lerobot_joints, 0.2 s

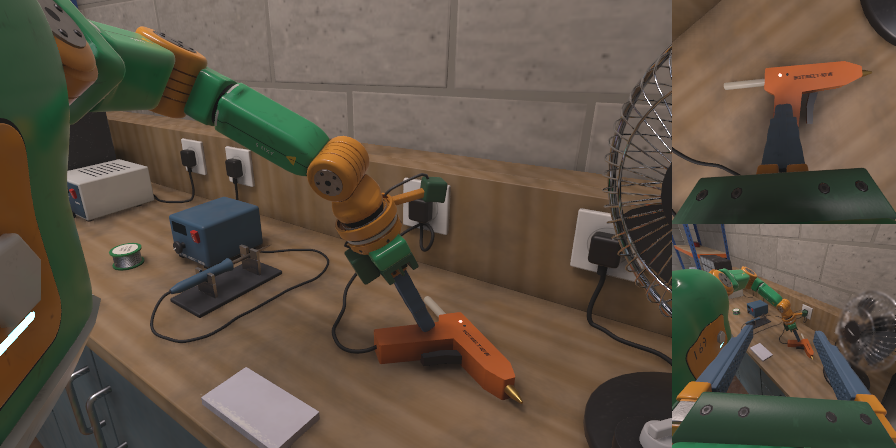R joints 43 42 6 120 -53 86 -19, 276 -68 404, -2 98 -20, 100 2 -2, 80. L joints 35 86 -66 104 -122 41 45, 367 373 45, 43 8 -90, 19 -98 1, 0. Torso joints 867. Camera 233 -115 381, 6 92 -38, 100 -8 -5
{"right_j1.pos": 42.7, "right_j2.pos": 42.2, "right_j3.pos": 5.6, "right_j4.pos": 119.8, "right_j5.pos": -52.9, "right_j6.pos": 85.7, "right_j7.pos": -19.2, "right_grip.pos": 100, "left_j1.pos": 35.3, "left_j2.pos": 85.8, "left_j3.pos": -66.0, "left_j4.pos": 104.2, "left_j5.pos": -122.0, "left_j6.pos": 40.5, "left_j7.pos": 44.9, "left_grip.pos": 0, "t1.pos": 866.9}

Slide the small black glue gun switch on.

{"right_j1.pos": 43.1, "right_j2.pos": 42.1, "right_j3.pos": 5.1, "right_j4.pos": 119.5, "right_j5.pos": -53.1, "right_j6.pos": 85.7, "right_j7.pos": -19.2, "right_grip.pos": 100, "left_j1.pos": 35.5, "left_j2.pos": 84.8, "left_j3.pos": -66.0, "left_j4.pos": 102.9, "left_j5.pos": -121.0, "left_j6.pos": 40.6, "left_j7.pos": 43.8, "left_grip.pos": 0, "t1.pos": 866.5}
